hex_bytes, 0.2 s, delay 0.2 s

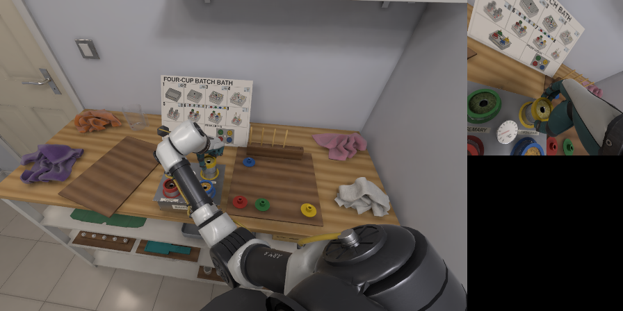R -89 551 529, 0 100 0, 39 0 92, 46, tips 15 15 124, 24 77 125, 6 77 125, -10 43 56, -22 42 51. Base. Head -37 45. Camera 695, 0 70 71, 100 0 0

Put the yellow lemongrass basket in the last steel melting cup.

802806863800800800AC1800800800800800800800800800800800800800800800800800800800800
